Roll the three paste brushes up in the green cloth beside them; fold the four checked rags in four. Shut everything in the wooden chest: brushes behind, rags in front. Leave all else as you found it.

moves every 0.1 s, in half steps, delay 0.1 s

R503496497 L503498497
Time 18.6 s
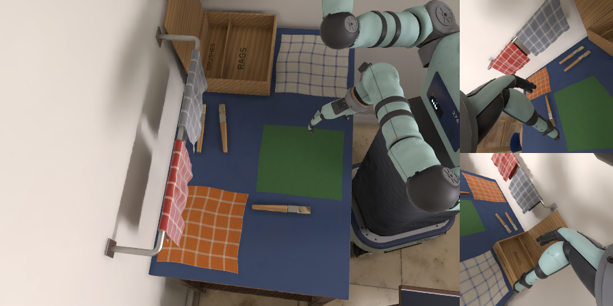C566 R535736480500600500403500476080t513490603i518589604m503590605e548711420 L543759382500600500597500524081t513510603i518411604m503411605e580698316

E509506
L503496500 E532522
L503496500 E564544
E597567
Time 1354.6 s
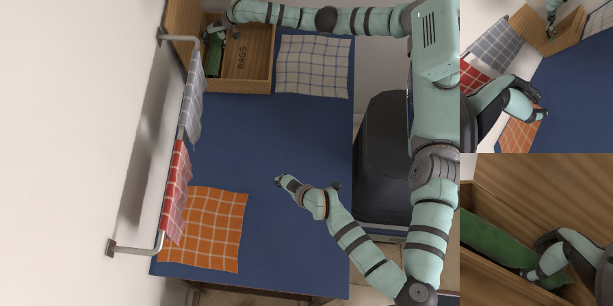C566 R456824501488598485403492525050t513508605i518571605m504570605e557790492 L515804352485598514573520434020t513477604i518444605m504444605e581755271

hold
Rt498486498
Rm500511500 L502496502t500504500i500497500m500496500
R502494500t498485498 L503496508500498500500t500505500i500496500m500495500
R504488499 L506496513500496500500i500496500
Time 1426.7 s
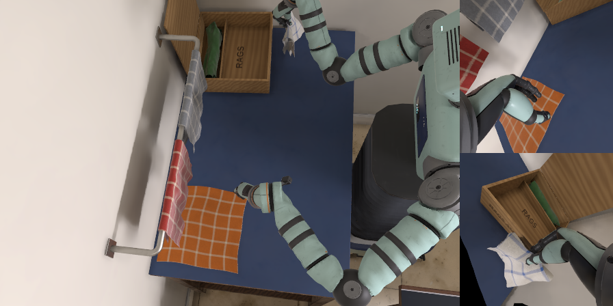C566 R522799499532594512406531512000t513532606i520543606m502544607e561795446 L488809346508600496585491447031t513483605i518439605m503439605e549762276

R483524512496502499500
R475516511496502499500
R469512512494502497500
R467508512494502497500
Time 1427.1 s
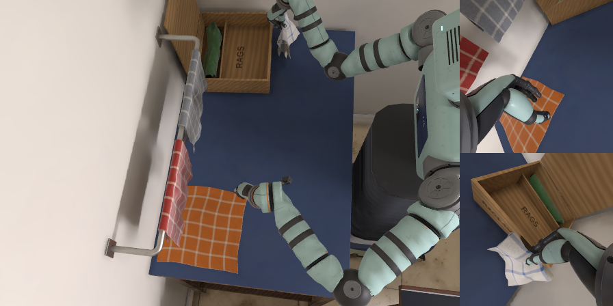C566 R515805502535593506407535512000t513532606i520543606m502544607e561795451 L488809346508600496585491447031t513483605i518439605m503439605e549762276

R465506513496500497500
R465508511496500499500
R465508511496502499500
R467504508496502499500
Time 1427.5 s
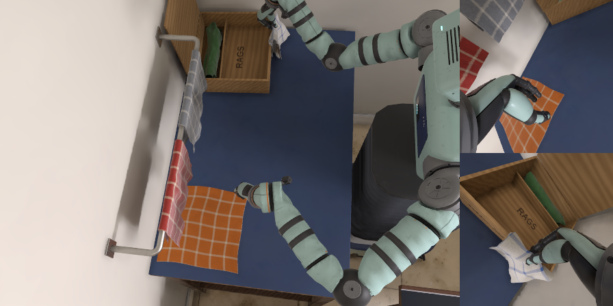C566 R508807504538592503408538511000t513532606i520543606m502544607e560791458 L488809346508600496585491447031t513483605i518439605m503439605e549762276

R467504508
R467504506498500502500
R468504504
R468502504498502502500
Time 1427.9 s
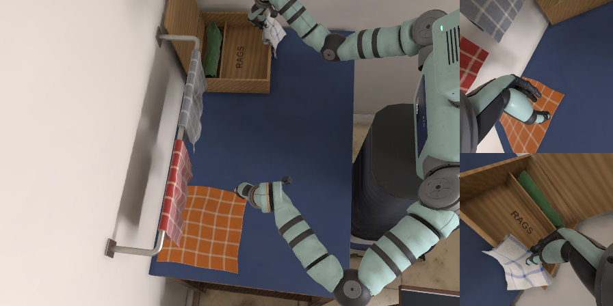C566 R500809505539592501408539511000t513532606i520543606m502544607e559786463 L488809346508600496585491447031t513483605i518439605m503439605e549762276

R466502504498502502500
R468504502499500504500
R470504504499500504500
R474508503499500504500
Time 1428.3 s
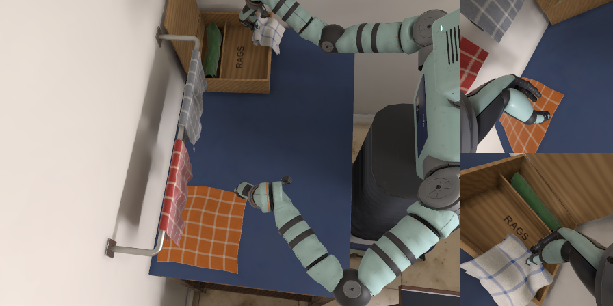C566 R493810506538592499408538511000t513532606i520543606m502544607e557780468 L488809346508600496585491447031t513483605i518439605m503439605e549762276

R476510503501500506500
R478510503501500508500
R480512501501500508500
R480512503501500508500
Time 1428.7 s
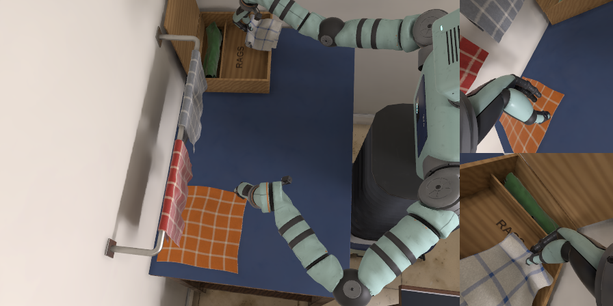C566 R486814507534594500407534512000t513532606i520543606m502544607e556777471 L488809346508600496585491447031t513483605i518439605m503439605e549762276

R480512503501500506500
R482512500501500506500
R484512500501500508500
R488514500501500508500
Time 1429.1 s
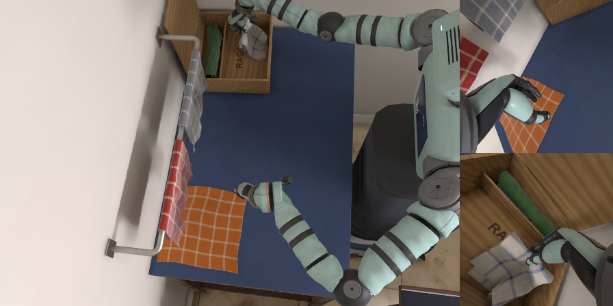C566 R482818507531595500405530512000t513532606i520543606m502544607e556773473 L488809346508600496585491447031t513483605i518439605m503439605e549762276

R492514501501500508500
R494516501501500508500
R496516501501500508500
R498516500501500508500
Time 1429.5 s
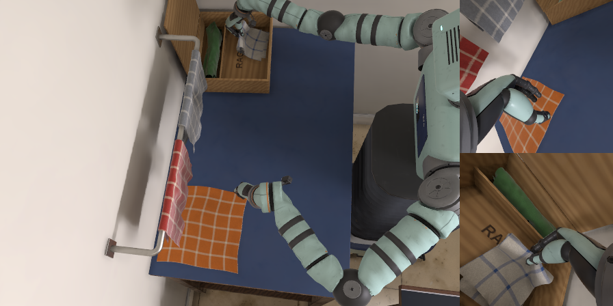C566 R479822508525597501404525512000t513532606i520543606m502544607e556774473 L488809346508600495585491447031t513483605i518439605m503439605e549762276

R498516498501500508500
R500514498501500508500
R500512498501500506500
R502512498501500506500
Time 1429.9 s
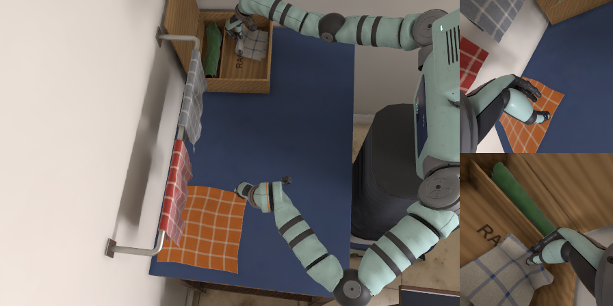C566 R478826508520598501403520512000t513532606i520543606m502544607e557776473 L488809346508600495585491447031t513483605i518439605m503439605e549762276

R504512499501500506500
R504512499501500506500
R504510497
R504506497500500502500
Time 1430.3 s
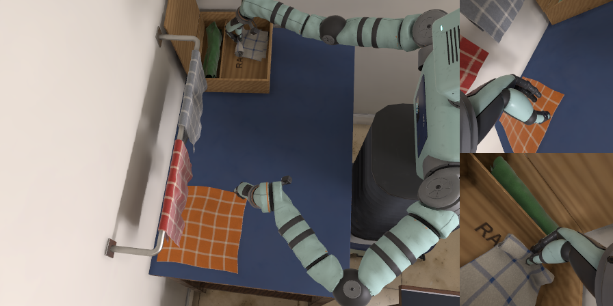C566 R478829508517599502402517512000t513532606i520543606m502544607e559779473 L488809346508600495585491447031t513483605i518439605m503439605e549762276

R504502497500500502500
hold
hold
R504496499
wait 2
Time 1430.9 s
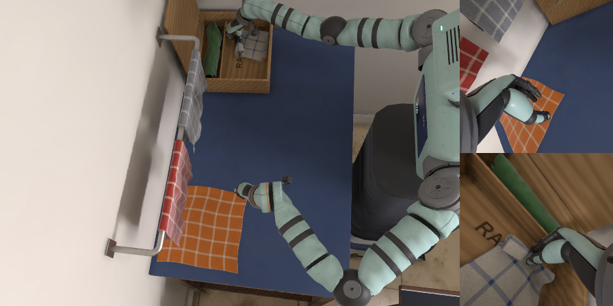C566 R478830508516599502402516512000t513532606i520543606m502544607e559780473 L488809346508600495585491447031t513483605i518439605m503439605e549762276

hold
R504496497500500502500
R502496498501500504500
R500496500501500506500
R500496500501500508500
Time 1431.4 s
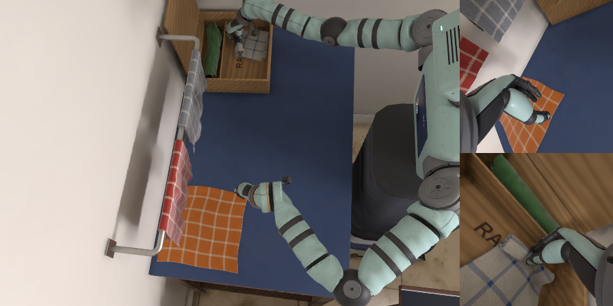C566 R477830508514599502402513512000t513532606i520543606m502544607e559781473 L488809346508600496585491447031t513483605i518439605m503439605e549762276

R500496498501500508500
R500496498501500508500
R498494498501500510500
R500496498501500508500
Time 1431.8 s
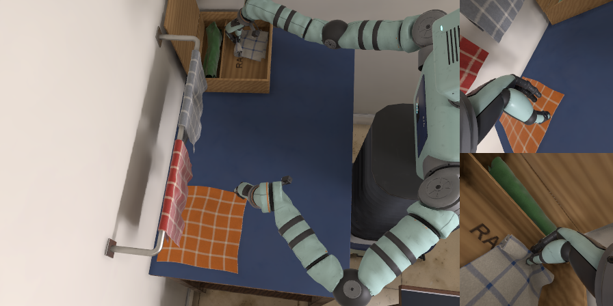C566 R476830508507600503401506512000t513532606i520543606m502544607e561784472 L488809346508600495585491447031t513483605i518439605m503439605e549762276

R500496500501500506500
hold
R502496500500500502500
hold
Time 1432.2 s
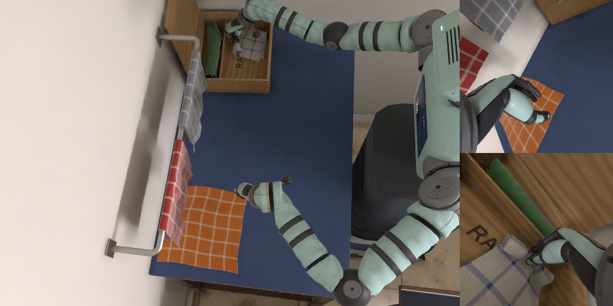C566 R475830508504600503401504512000t513532606i520543606m502544607e562785472 L488809346508600495585491447031t513483605i518439605m503439605e549762276

hold
R504496499500500502500i496487495
Rt501515495i497493497m501496497
R504496497t501502498i499503499m501504498
R504494497500500502500t501493498i502511500m501510498
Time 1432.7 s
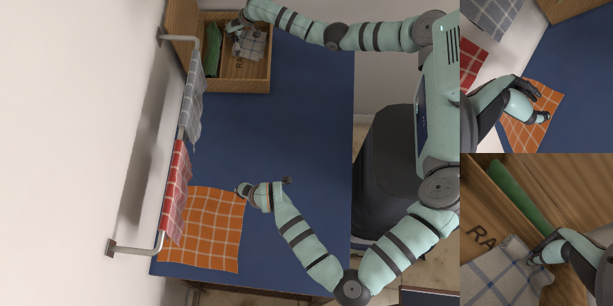C566 R475830508504600503401503512000t512532606i517545606m503545606e562786472 L488809346508600495585491447031t513483605i518439605m503439605e549762276

R504494499501500504500t501492498i501510499m501510499
R504494499t500491498i500509499m501508499
R502492498498500502500t500495500i500503500m500506501
R500492498498500502500t500499500m500505501
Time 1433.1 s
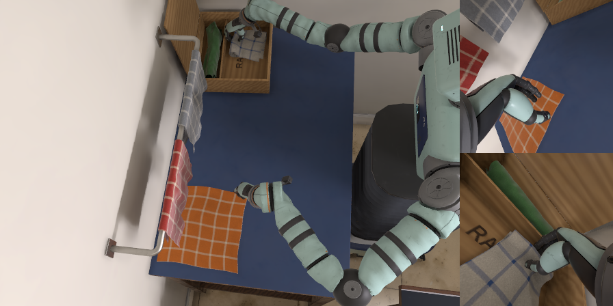C566 R476829508501600503401501513017t513524604i518555605m504552604e563787471 L488809346507600496585491447031t513483605i518439605m503439605e549762276

R498490498500500502500i500499500m500505501
R498488498i500499500m500505501
R496484499
R494482499
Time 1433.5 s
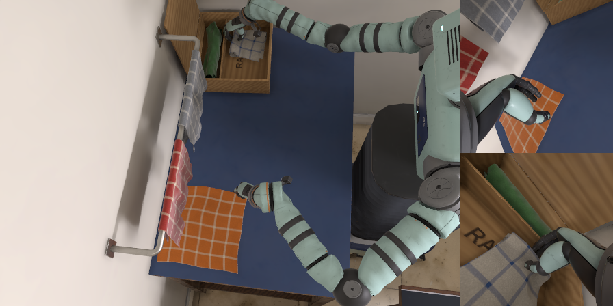C566 R475827508501600504401500513016t513525604i518554605m504554604e562787471 L488809346508600496585491447031t513483605i518439605m503439605e549762276

R494482501
R494482501m500505502
R494480499
R494478499
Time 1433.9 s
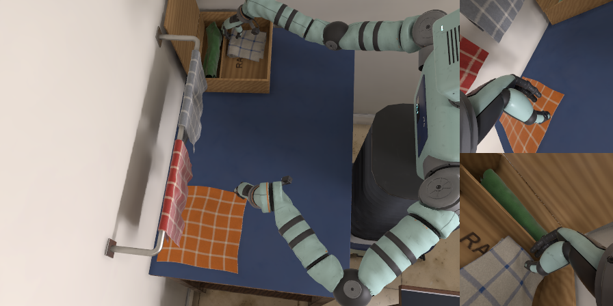C566 R473824508501600503401500513018t513525604i518554605m504557606e561784472 L488809346508600496585491447031t513483605i518439605m503439605e549762276

R496474501m500499500
R500470498m500497499
R505468491m500496499
R510466485498500498500
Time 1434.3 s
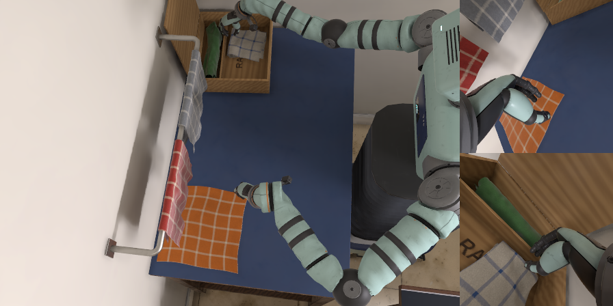C566 R472819508501600503401500513017t513525604i518554605m504555606e560783471 L488809346508600495585491447031t513483605i518439605m503439605e549762276

R513464478497500496500
R515462474497500496500
R518462471497500494500
R519462473497500494500
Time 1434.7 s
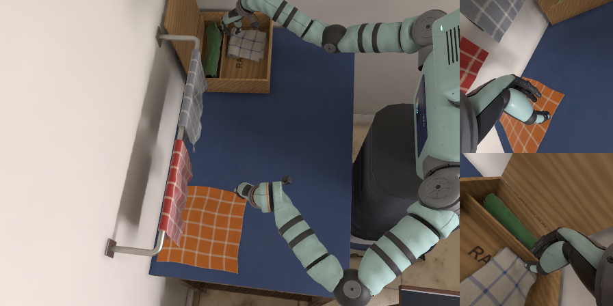C566 R476810502504600501401504513016t513525604i518554605m504554605e559785468 L488809346508600495585491447031t513483605i518439605m503439605e549762276

R517464474496500497500
R515466476496500497500
R512474482497500496500
R509482489
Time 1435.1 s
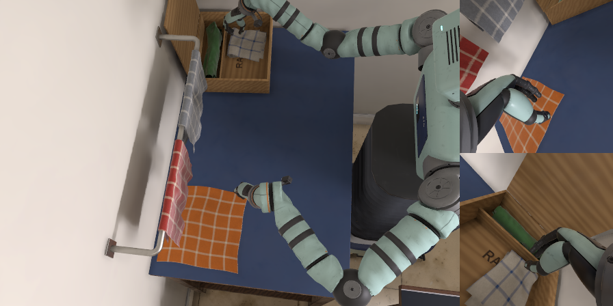C566 R478805498506600499401506513016t513525604i518554605m504554605e558786464 L488809346508600496585491447031t513483605i518439605m503439605e549762276

R505490493
hold
hold
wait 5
R505494495500500502500t500494500i500506500m500506500 L503492504503500504500t500503500i500496500m500496500
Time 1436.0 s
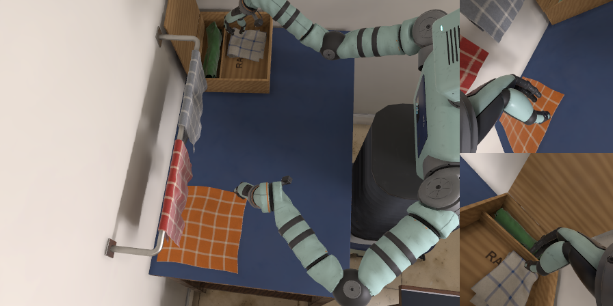C566 R478804497506600499401507512016t513525604i518554605m504554605e558786463 L488809346508600496585491447031t513483605i518439605m503439605e549762276

R508488487501500506500t500489500i500510500m500511500 L503484506503498508500
R511482476501500510500 L501474508506496513500t500503500
R514476468502500514500 L502466514511496519500
R517470459502500518500e517536478 L500458516513494522500
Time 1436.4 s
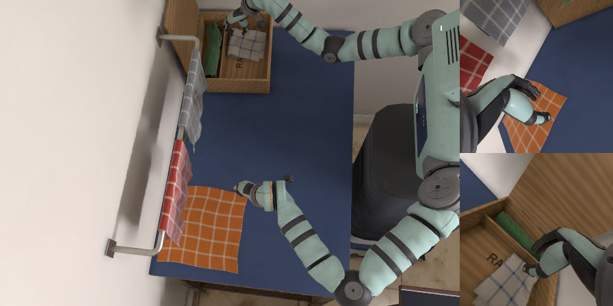C566 R480801493501600500401501513035t513515604i518563605m504564605e560791459 L488805348500600499586500449037t512485605i518435605m503435605e550761274

R518466451503500522500e527540488 L501452520514492526500
R518466449501500524500e534542500 L501450522514492528500
R520466449501498524500e538536509 L501448524516492530500
R520468449501498522500e538534515 L501450524516492530500
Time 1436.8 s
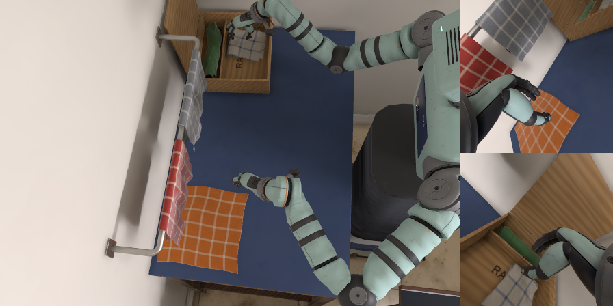C566 R483795483483599503402483513038t513514604i518564605m504565605e567800458 L487795352479597509586522455038t512486605i518435605m503435605e552763273

R519466447501500522500e537528517 L499450522514492530500
R517466447503500524500e531526504 L499452522514492530500
R516466450503498526500e527522503 L499454524516492530500
R511466448501498526500e526520511 L497456525514494530500
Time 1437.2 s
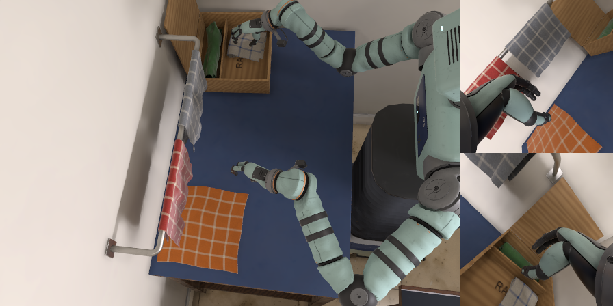C566 R486787471466594505407465512038t513514604i518564605m504565605e575806459 L485784358457589518581547464038t512486605i518435605m503435605e552768274

R506464451502498528500e522516501 L493458525512492531500
R502462453502498530500e519514489 L491462527510492529500
R498462454502498532500e517514490 L490464528510492529500
R494462454502498534500e515510508 L488468528510492529500
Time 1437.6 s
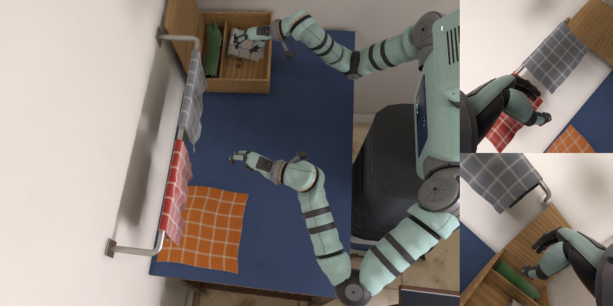C566 R486779460446584506417446510038t513514604i518564605m504565605e579810458 L483775363438575522570566473038t512486605i518435605m503435605e551776280

R492462455502498534500e514506514 L486468528508490529500
R492462455504498534500 L486468530508490529500
R492462457505498536500 L488468530508492529500
R492462455503498536500e505508489 L488470528508492529500
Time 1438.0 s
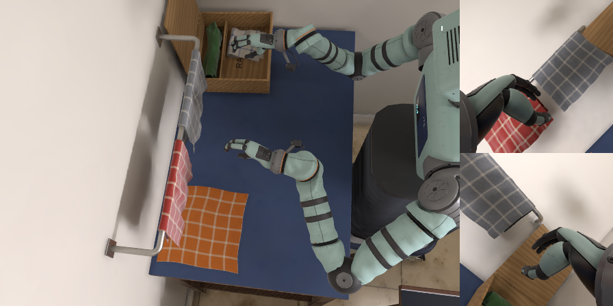C566 R483771450426567508433426507038t513514604i518564605m504565605e581811458 L479768370422558522556581483038t512486605i518435605m503435605e548783289

R492462455502498534500e502502500 L486470528508492529500
R490462457504498534500e498498500 L486468528508492529500
R488462457505498536500e494496497 L484468528508492529500
R481464460503500536500e489496489 L479470527508492527500
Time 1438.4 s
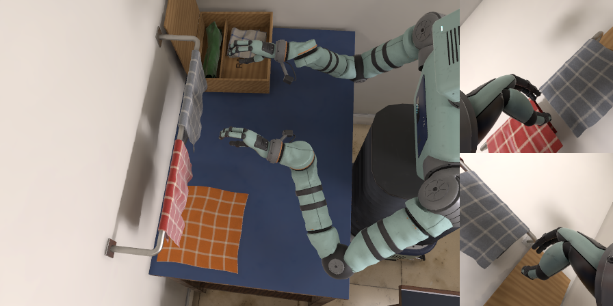C566 R481762440411546509454411504038t513514604i518564605m504565605e581811457 L474761376410538519537592491038t512486605i518435605m503435605e546787299

R474466467502502534500e482492484 L475468523508492527500
R466466472504502534500e475488481 L468470520508494527500
R463468477504502534500e472486473 L464470519506494528500
R463472483504502530500e474484467 L466472515503494524500
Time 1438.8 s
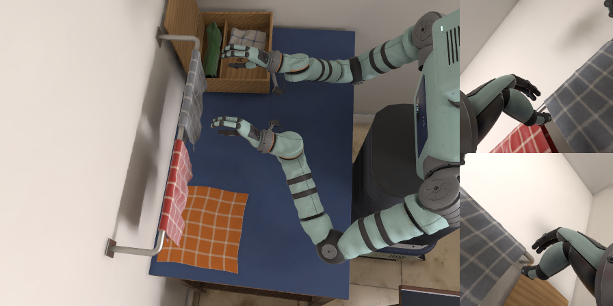C566 R473754433403521511479402502038t513514604i518564605m504565605e576809452 L467754381403518515518598497038t512486605i518435605m503435605e542787308

R466478488503502524500e474482471 L471476510503496520500
R477484491502502516500e478484485 L479482507502498514500
R487488494502502512500e483488496 L488488504501498508500
R496490499 L496492503
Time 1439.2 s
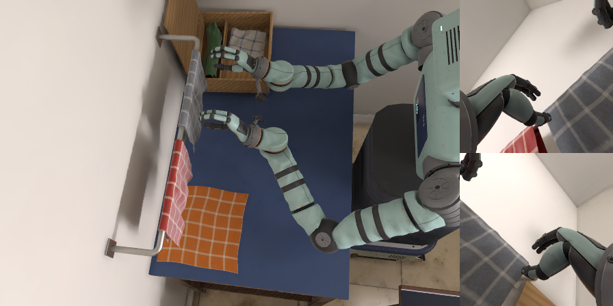C566 R466750430401505512495400501038t513514604i518564605m504565605e572806448 L460750383401505512505600499038t512486605i518435605m503435605e540784313

L500494500500500502500
L502496500
R504496499
hold
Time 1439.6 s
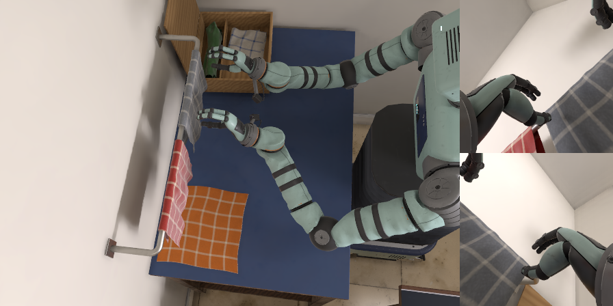C566 R466749430401504512496400501038t513514604i518564605m504565605e571806448 L460749383401503512503600499038t512486605i518435605m503435605e540784313

R500498500501500504500 L500498500500500502500
R496498501501500506500e490490517 L496498499501500506500
R488500504501500510500e485482526 L490498499502500512500
R485500506502500516500 L484500502502500516500
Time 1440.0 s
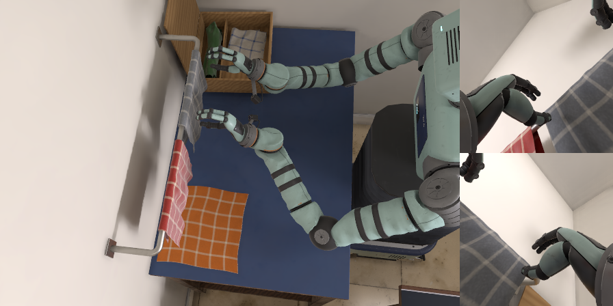C566 R464750430401499512501400500038t513514604i518564605m504565605e570804451 L458749383401499512499600500038t512486605i518435605m503435605e540784314

R483500506502500518500 L480500503502500518500
R480500505502500518500 L480500503503500520500
R480500505502500518500 L480500501502500518500
R482498504502498516500 L482500500502500514500
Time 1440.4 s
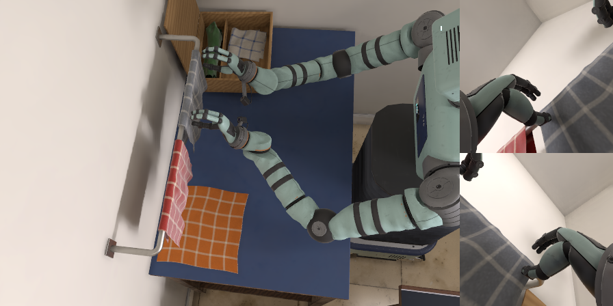C566 R459750432402485513515401498038t513514604i518564605m504565605e565798455 L453750383402485512485599502038t512486605i518435605m503435605e538782319

R484496502501498510500 L484498502501500510500
R484494504501500506500 L486494502501500506500
R486494502 L488492502
R488492502 L486494500
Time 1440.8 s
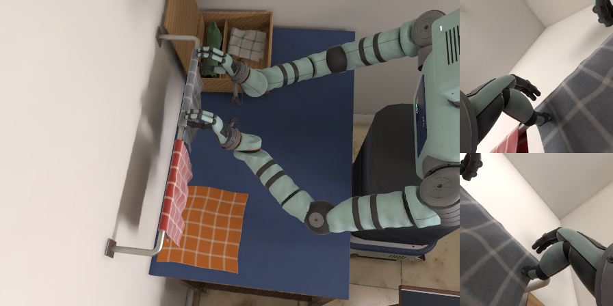C566 R455749432403479512521402497038t513514604i518564605m504565605e561793455 L449749384403479512479598502038t512486605i518435605m503435605e537780324

R488494502 L488494500
R488494502 L490494501
R492496501 L492494501
R496494501 L496494501
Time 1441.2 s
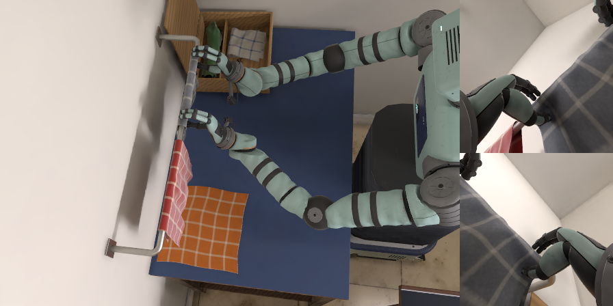C566 R452749433403479512521402498038t513514604i518564605m504565605e559790454 L446749384403479512480598502038t512486605i518435605m503435605e536778326

L500496500
hold
hold
hold
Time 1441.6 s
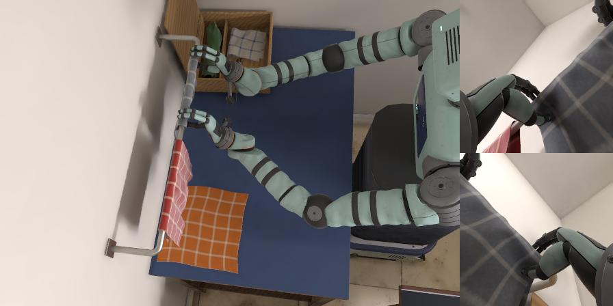C566 R452749433403479512521402498038t513514604i518564605m504565605e558790454 L446749384403480512480598502038t512486605i518435605m503435605e536778327

hold
hold
L504496497
hold
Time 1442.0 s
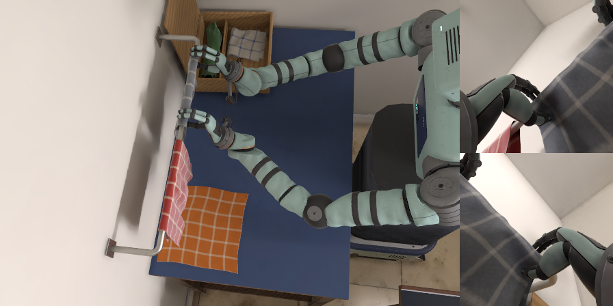C566 R452749433403479512521402498038t513514604i518564605m504565605e558790454 L446749384403480512480598502038t512486605i518435605m503435605e536778326

hold
hold
Rt500505500i500495500m500495500 Lt500494500i500504500m500505500
Li500505500
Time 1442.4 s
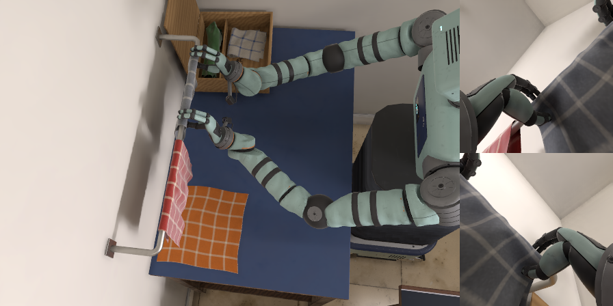C566 R452749433403479512521402498036t513515604i518563605m504564605e558790454 L446749384403480512480598502036t513485605i518436605m503436605e536778326

Rt500505500i500495500m500495500 Lt500494500i500505500m500505500
Rt500504500i500495500m500495500 Lt500495500i500505500m500505500
Rt500503500i500495500m500495500 Lt500495500i500505500m500505500
Rt500503500i500495500m500495500 Lt500495500i500505500m500505500
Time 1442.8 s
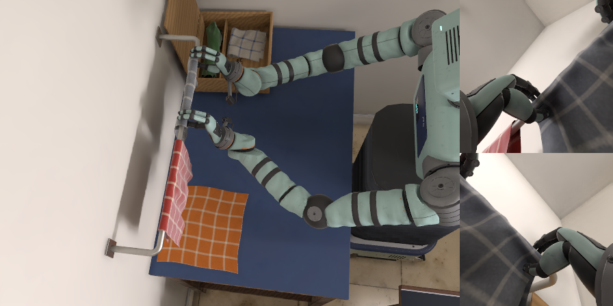C566 R452749433403479512521402498024t513520604i518557605m504557605e558790454 L446749384403480512480598502023t513478605i518443605m503443605e536778326

Rt500503500i500495500m500495500 Lt500495500i500505500m500505500
Rt500504500i500495500m500495500 Lt500495500i500505500m500505500
Rt500504500i500494500m500495500 Lt500494500i500505500m500505500
Rt500504500i500494500m500495500 Lt500493499i500505500m500505500
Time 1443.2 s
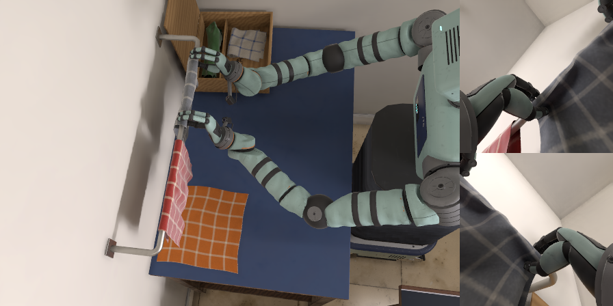C566 R452749433403479512520402498015t513523604i518551606m504551606e558790454 L446749384403480512480598502013t513474605i518448605m503449605e536778326

Rt500504500i500494500m500494500 Lt500492499i500505500m500505500
Rt500505500i500492499m500494499 Lt500496499i500505500m500506500
Ri500491499m500493499 Li500506500m500507499
Rt500502500i500496499m500492499 Li500507500m500508499
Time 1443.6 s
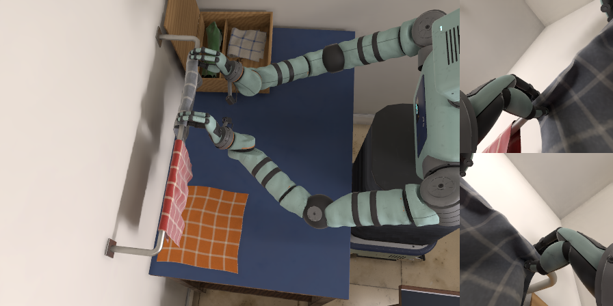C566 R452748433403479512521402498012t513524605i519549607m504548607e558790454 L446749384403479512480598502011t513476606i518452606m503452607e536778326

Rt500504499i499495498m500496498 Li500508498m500508498
Rt500509498i499491497m500496497 Li499506498m500505498
Rt501514496i499488496m500494496 Lt501487497i499509497m501505497
R502500500t501516496i498487496 L502502498500500500500t501482495i498511496m501506496
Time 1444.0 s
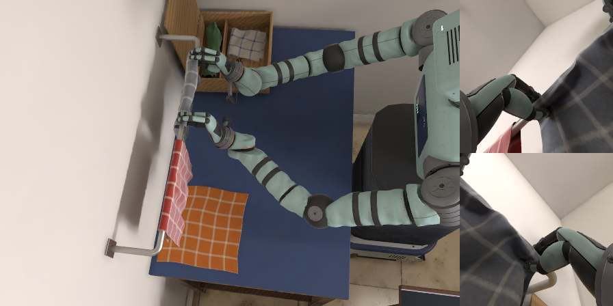C566 R452748433403479512521402498010t513525605i519548607m503548606e558790454 L446748384403479512479598503012t512478606i518453607m503455607e536778326

Lt502479494i498513495m501507496
Rm501493497
hold
hold
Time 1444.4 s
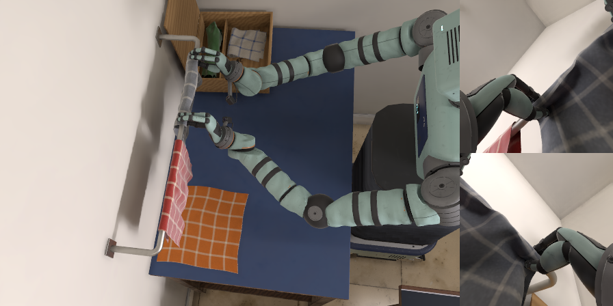C566 R452748433403479512521402498010t513525605i517548607m503548607e558790454 L446748384403479512479598503011t512477606i517453607m504455607e536778327

hold
L502500498
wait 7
R504498499 L504500497
R506498499 L506498497
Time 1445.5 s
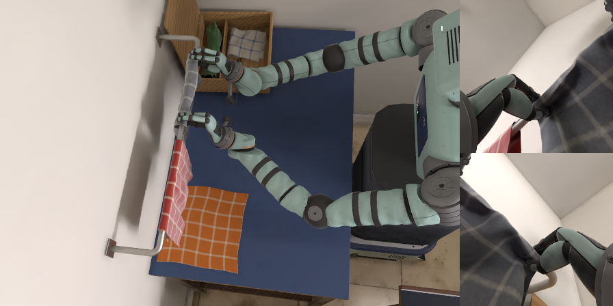C566 R452748432403479512521402498010t513525605i517548607m504548607e558790454 L446748384403479512479598503011t512477606i517453607m504455607e536778326

R508496499 L510498497
R512496498i500486495 L512498496
R514496498 L514498496
R516496498 L518498496
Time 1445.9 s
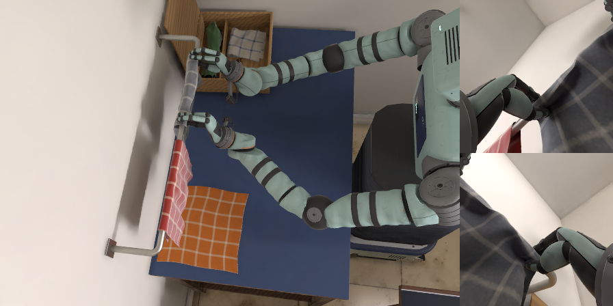C566 R452748433403480512520402498010t513525605i518548607m504548607e559791455 L446748384403480512480598503011t512477606i517453607m504455607e536778325

R520498497 L520498495
R522498497 L522498497
R524496497m500492496 L524498497
R526496497 L526498497
